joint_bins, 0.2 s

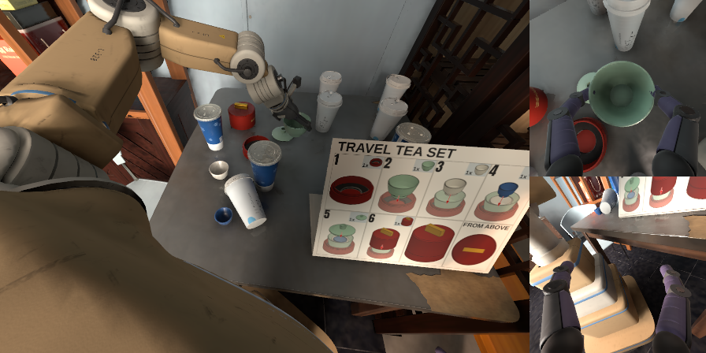R joints -19 55 -1 102 -64 37 120, 219 -241 779, 11 96 -27, 89 -22 -40, 126, tips 0 -74 146, 0 74 147. L joints 107 44 -117 95 -44 -20 -136, 587 314 883, 64 -4 -76, -6 -100 0, 80, tips 0 55 145, 0 -42 147. Torso joints 423. Base. Camera 87 47 1286, 49 39 -78, 62 -78 0

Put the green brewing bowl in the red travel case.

128 128 128 128 128 128 128 255 128 128 128 128 128 128 130 156 124 148 132 121 121 131 128 128 128 128 128 128 128 128 128 128
